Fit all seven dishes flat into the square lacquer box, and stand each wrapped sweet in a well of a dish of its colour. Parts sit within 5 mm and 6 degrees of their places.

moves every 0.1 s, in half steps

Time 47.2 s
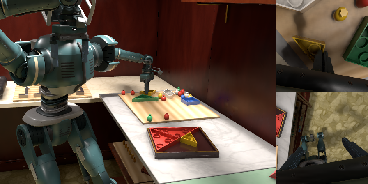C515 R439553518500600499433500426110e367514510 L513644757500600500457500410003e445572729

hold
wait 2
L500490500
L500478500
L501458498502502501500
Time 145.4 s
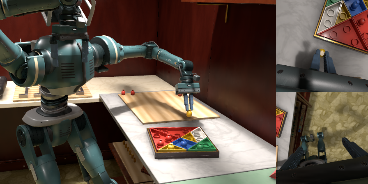C515 R439553518500600499433500426110e367515510 L560628620507591459401500483012e513567707

L477498367498530499500e557596411
L477498367500530500500e554584395
L478500371500530500500
L478502378500528500500
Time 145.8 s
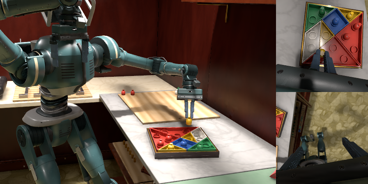C515 R439553518500600499433500426110e367515510 L556628593497591458400500505012e524586686

L481504400501524498500
L485510422499518497500
L492524453498510499500
L496536478
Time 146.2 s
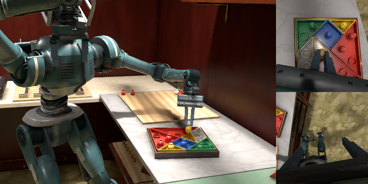C515 R439553518500600499433500426110e367515510 L553631578493591458401500516012e528592670

L499534491500502500500
L499524497
L500512500
hold
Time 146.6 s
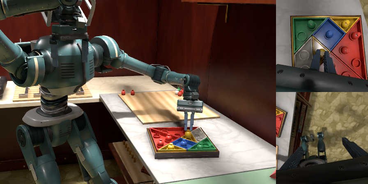C515 R439553518500600499433500426110e367515510 L553636578493591458401500517012e527594669

hold
hold
L502504501
L504510499
L503514499
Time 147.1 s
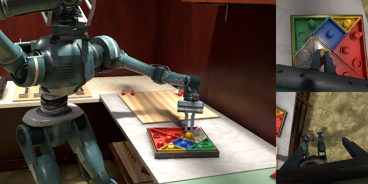C515 R439553518500600499433500426110e367515510 L553637577493591458401500517012e527594669

L500514500
L500514500
L500512500
L500510500
